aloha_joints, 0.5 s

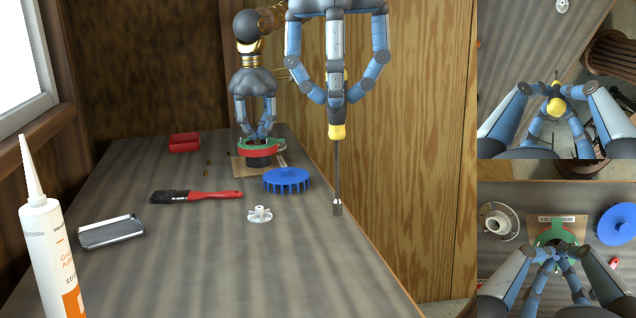R joints 62 69 -101 106 67 -86 8, 625 -315 1044, 0 0 -100, 77 63 0, 11, tips 0 -15 178, 15 0 178, 0 15 178, -15 0 178. L joints 55 100 -98 116 95 -78 127, 617 249 1249, 0 0 -100, -38 -92 0, 26, tips 0 23 177, 22 0 178, 0 -23 178, -21 0 178. Torso joints 565. Base. Camera 863 868 1383, -14 -94 -32, -98 18 -9
[0.956, 1.749, -1.717, 2.017, 1.665, -1.358, 2.215, 0.14, 0.000, 0.023, 0.177, 0.022, 0.000, 0.178, 0.000, -0.023, 0.178, -0.021, 0.000, 0.178, 1.084, 1.203, -1.760, 1.850, 1.161, -1.496, 0.131, 0.06, 0.000, -0.015, 0.178, 0.015, 0.000, 0.178, 0.000, 0.015, 0.178, -0.015, 0.000, 0.178, 0.565, 0.000, 0.000, 0.000]

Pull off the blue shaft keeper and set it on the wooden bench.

[0.957, 1.750, -1.716, 2.019, 1.665, -1.358, 2.216, 0.06, 0.001, 0.007, 0.168, 0.006, -0.003, 0.170, 0.001, 0.001, 0.164, -0.006, 0.001, 0.170, 1.086, 1.209, -1.751, 1.861, 1.168, -1.506, 0.135, 0.00, 0.000, 0.006, 0.164, -0.015, -0.001, 0.156, 0.000, -0.016, 0.155, 0.016, 0.000, 0.157, 0.565, 0.000, 0.000, 0.000]
